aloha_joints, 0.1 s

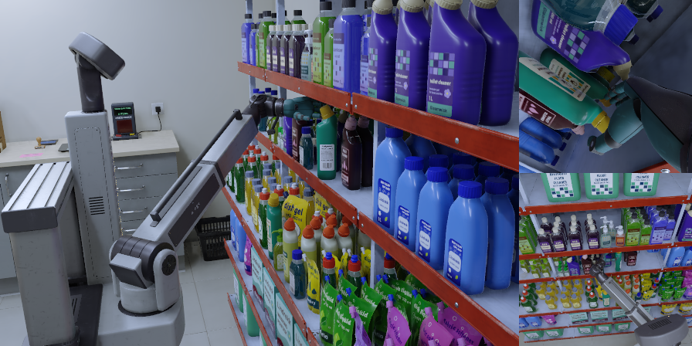R joints -46 117 234 -83 -83 -26, 661 300 534, 30 -95 -5, 95 30 -1, 77, tips 15 1 122, 21 93 122, 4 94 123, -13 94 119, -28 94 102. Torso joints 513. Base. Camera 78 -1336 832, 21 94 -27, 97 -23 -4
[-0.795, 2.040, 0.234, -1.455, -1.452, -0.452, 0.83, 0.015, 0.001, 0.122, 0.021, 0.093, 0.122, 0.004, 0.094, 0.123, -0.013, 0.094, 0.119, -0.028, 0.094, 0.102, 0.513, 0.000, 0.000, 0.000]

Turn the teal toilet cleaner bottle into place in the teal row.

[-0.752, 2.030, 0.247, -1.472, -1.479, -0.443, 0.83, 0.015, 0.001, 0.122, 0.021, 0.093, 0.122, 0.004, 0.094, 0.123, -0.012, 0.094, 0.119, -0.028, 0.093, 0.103, 0.513, 0.000, 0.000, 0.000]
